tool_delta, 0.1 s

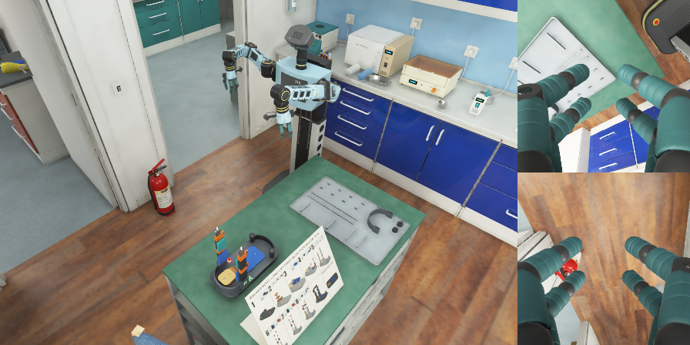R -187 1080 2017, 0 100 0, 56 0 -83, 37, tips 19 -27 132, 19 27 131, -19 27 131, -19 -27 131. L 125 948 1327, 16 99 3, -9 -1 100, 24, tips 19 20 131, 19 -20 131, -19 -20 131, -19 20 131. Base. Camera 1314, 0 67 74, 100 1 0

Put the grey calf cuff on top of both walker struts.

R500500500500500500501i500500500m500500500r500500500 L500500500500500500501t500500500i500500500m500500500r500501500 B466516483
